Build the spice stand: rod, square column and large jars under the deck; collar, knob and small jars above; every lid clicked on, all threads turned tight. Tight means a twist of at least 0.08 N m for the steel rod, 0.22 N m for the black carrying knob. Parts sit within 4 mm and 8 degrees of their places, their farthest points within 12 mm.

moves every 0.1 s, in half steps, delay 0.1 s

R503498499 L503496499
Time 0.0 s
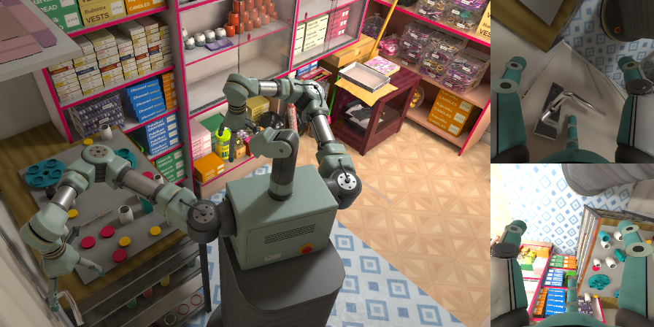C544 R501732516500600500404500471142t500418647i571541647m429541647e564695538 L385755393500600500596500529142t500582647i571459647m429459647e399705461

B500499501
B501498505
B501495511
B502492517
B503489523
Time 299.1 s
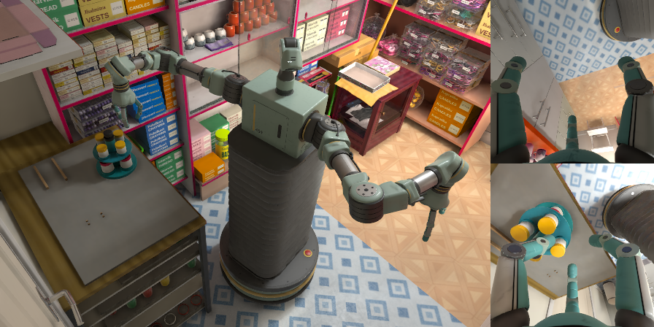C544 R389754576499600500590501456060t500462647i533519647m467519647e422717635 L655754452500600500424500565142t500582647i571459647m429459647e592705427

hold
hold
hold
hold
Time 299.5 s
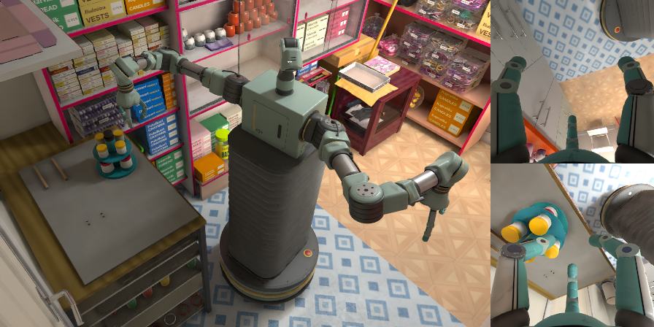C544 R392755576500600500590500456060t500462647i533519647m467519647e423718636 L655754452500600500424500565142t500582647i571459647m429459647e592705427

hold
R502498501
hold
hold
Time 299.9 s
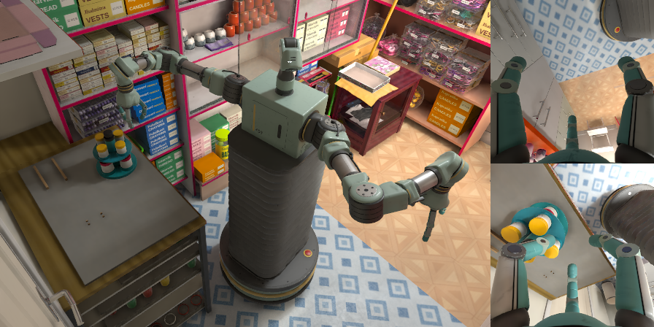C544 R392755576500600500590500456060t500462647i533519647m467519647e423718636 L655754452500600500424500565142t500582647i571459647m429459647e592705427

hold
hold
hold
hold
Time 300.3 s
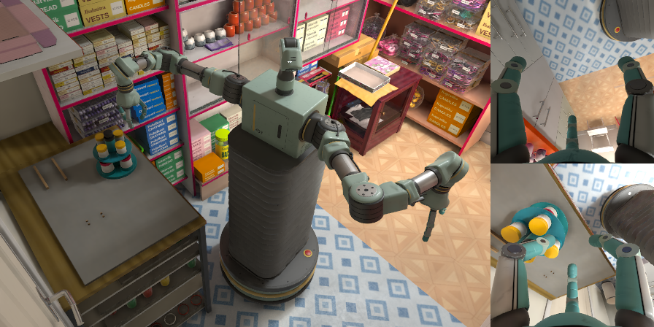C544 R392755576500600500590500456060t500462647i533519647m467519647e423718636 L655754452500600500424500565142t500582647i571459647m429459647e592705427

done
